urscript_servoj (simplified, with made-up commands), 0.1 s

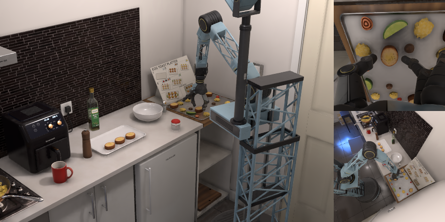R joints -13 46 -18 111 28 28 -41, 677 -20 49, 1 -1 -100, 97 26 1, 67, tips 0 -46 175, 30 125 156, 0 44 178, -30 124 158. Torso joints 656. Camera -1778 1578 1354, 80 -43 -42, -48 -88 0
servoj([-0.2229, 0.8002, -0.3195, 1.9291, 0.4953, 0.4814, -0.7069])
rq_move(144)
set_thumb([0.000, -0.046, 0.175])
set_index([0.030, 0.125, 0.156])
set_middle([0.000, 0.044, 0.178])
set_ring([-0.030, 0.124, 0.158])
set_torso([0.656])

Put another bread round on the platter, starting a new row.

servoj([-0.2190, 0.8087, -0.3137, 1.9274, 0.4984, 0.4729, -0.7085])
rq_move(143)
set_index([0.030, 0.125, 0.157])
set_ring([-0.030, 0.125, 0.157])
